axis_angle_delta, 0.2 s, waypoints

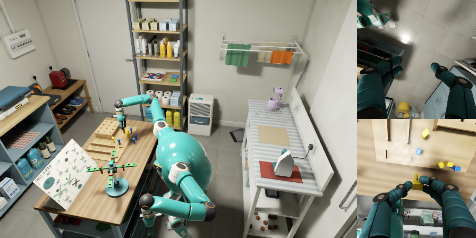R 347 -477 1038, 1 -1 -100, -31 -95 1, 15, tips 0 -16 145, 12 14 146, -12 19 147. L 295 465 1042, 1 1 -100, 16 99 1, 59, tips 0 39 145, 12 -37 146, -12 -37 146. Base. Camera 322 1119 2201, -23 -78 -58, -96 29 -2

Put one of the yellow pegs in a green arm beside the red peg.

right position: 0.0 5.3 1.2; rotation: 0.46 -0.03 0.89 1.2; gripper: 0.0; thumb: 0.0 0.5 -0.1; index: 0.0 0.1 0.0; middle: 0.0 -0.9 -0.3
left position: 0.0 0.0 0.0; gripper: 6.0; thumb: 0.0 0.0 0.0; index: 0.0 0.0 0.0; middle: 0.0 0.0 0.0
base: 0.0 0.0 0.0
